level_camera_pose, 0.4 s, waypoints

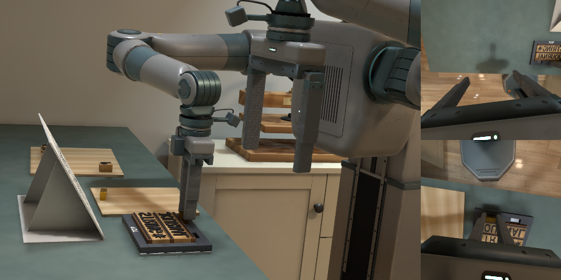R -11 422 1311, -1 100 4, 30 4 -95, 29. L 115 206 954, 0 100 0, -47 0 89, 128. Base. Camera 467, 2 20 98, 100 -9 0
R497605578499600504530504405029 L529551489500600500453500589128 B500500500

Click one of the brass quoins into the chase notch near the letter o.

R497606578500600501530501405021
